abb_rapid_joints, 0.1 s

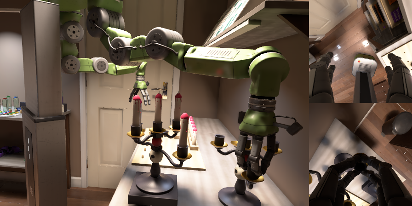R joints 80 50 35 1 33 -104 136, 186 -792 975, 0 0 -100, -100 6 0, 0, tips 20 -7 145, 18 8 146, -18 7 146, -18 -7 147. L joints -2 -5 83 21 138 123 -121, 546 180 966, 0 0 -100, 17 -99 0, 126, tips 18 74 147, 18 -74 147, -18 -74 147, -18 74 147. Torso joints 786. Base. Camera -342 -1008 1217, 64 75 -17, 76 -65 4
T_ROB_R: MoveAbsJ [80.0,50.1,35.0,0.9,32.7,-103.8,136.2], vmax, fine, tool0;
T_ROB_R: g_MoveTo 0.0;
T_ROB_R: Set_thumb [19.6,-7.4,144.8];
T_ROB_R: Set_index [18.4,7.9,146.1];
T_ROB_R: Set_middle [-18.4,7.1,146.0];
T_ROB_R: Set_ring [-18.4,-6.7,146.6];
T_ROB_L: MoveAbsJ [-1.9,-4.8,83.1,20.7,137.5,122.7,-120.6], vmax, fine, tool0;
T_ROB_L: g_MoveTo 126.1;
T_ROB_L: Set_thumb [18.4,74.0,146.6];
T_ROB_L: Set_index [18.4,-74.1,146.5];
T_ROB_L: Set_middle [-18.4,-74.1,146.5];
T_ROB_L: Set_ring [-18.4,74.1,146.5];
Set_torso [786.1];
Set_base [0.0,0.0,0.0];

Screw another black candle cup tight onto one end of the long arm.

T_ROB_R: MoveAbsJ [79.9,50.5,34.6,0.7,32.5,-103.5,161.2], vmax, fine, tool0;
T_ROB_R: g_MoveTo 8.4;
T_ROB_R: Set_thumb [18.6,-16.4,145.8];
T_ROB_R: Set_index [18.4,14.9,146.1];
T_ROB_R: Set_middle [-18.4,15.1,146.0];
T_ROB_R: Set_ring [-18.4,-14.7,145.6];
T_ROB_L: MoveAbsJ [-2.0,-4.7,82.9,20.6,137.5,122.7,-120.6], vmax, fine, tool0;
Set_base [0.1,0.0,0.0];
